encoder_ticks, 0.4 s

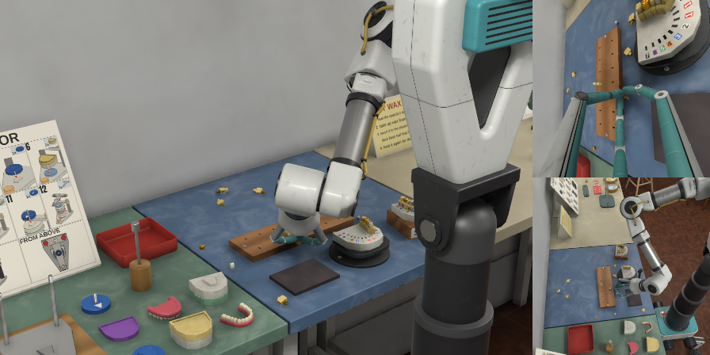R joints 74 4 -137 109 40 -98 -12, 461 -53 34, 56 -44 -71, -54 46 -71, 1, tips 0 -1 198, 9 3 200, -11 2 199. Torso joints 515. Base. Camera -753 878 869, 74 -52 -42, -58 -82 -1
2887,2099,486,3288,2499,937,1908,1,0,-1,198,9,3,200,-11,2,199,515,0,0,2048

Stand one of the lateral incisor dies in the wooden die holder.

2969,2357,590,3405,2523,1229,1830,0,0,5,196,-5,-3,194,2,-1,195,515,0,0,2048
